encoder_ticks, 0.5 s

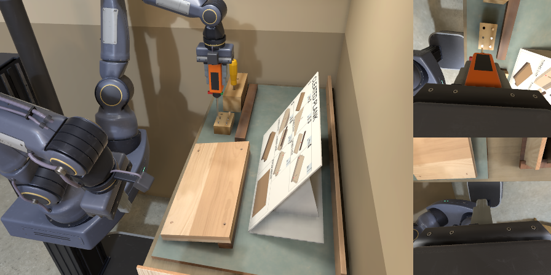R joints -3 -8 -14 105 -4 83 -11, 318 -291 260, 0 31 -95, 0 -95 -31, 0. L joints 15 3 14 102 -22 75 94, 381 299 225, 0 0 -100, 100 0 0, 42. Torso joints 523. Base. Camera 617 -713 798, -21 76 -61, 97 23 -6
2019,1957,1891,3239,2004,2990,1926,0,2220,2088,2204,3211,1802,2902,3123,42,523,0,0,2048

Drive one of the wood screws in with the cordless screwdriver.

2019,1957,1891,3239,2004,2990,1926,1,2225,2092,2198,3220,1800,2885,3118,32,523,0,0,2048
